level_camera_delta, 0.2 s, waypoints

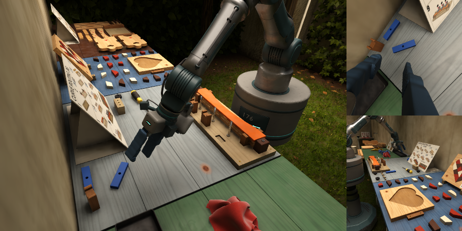R -72 480 482, -43 90 -11, 61 38 70, 54. Base. Camera 597, 2 58 82, 100 -3 0

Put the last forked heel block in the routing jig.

R453499475517462517500 B500500500
